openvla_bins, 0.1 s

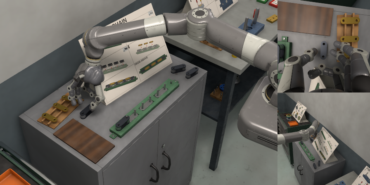R -213 41 1668, -19 88 43, -82 -38 43, 40, tips 0 -33 176, 30 39 178, 0 31 178, -30 -25 119. Base. Camera 1210, 0 -74 -67

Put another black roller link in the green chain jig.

128 128 128 128 128 127 66 128 128 128 128 128 128 128 128 128 128 128 128 128 128 128
